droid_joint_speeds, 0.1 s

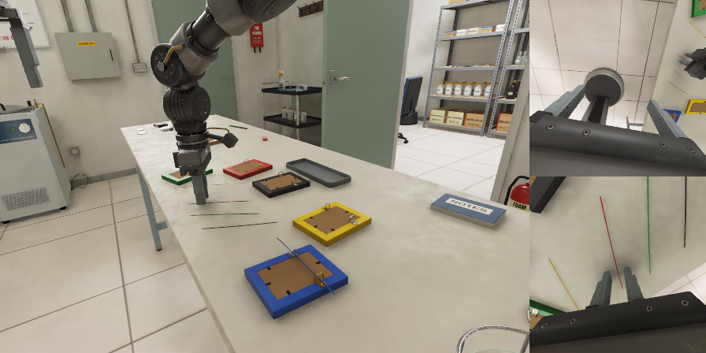R joints 90 39 -119 83 -62 3 66, 555 -363 19, 0 0 -100, -94 35 0, 23. L joints 136 -17 -124 91 -39 42 -155, 449 -90 294, 0 0 -100, 0 -100 0, 110. Torso joints 796. Camera -53 -299 293, 87 -32 -37, -36 -93 -6

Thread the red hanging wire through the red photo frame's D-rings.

[-0.06, -0.01, 0.00, -0.09, 0.07, 0.02, -0.06, 0.82, -0.01, -0.01, -0.02, -0.03, 0.00, 0.01, -0.02, 0.00, 0.000]
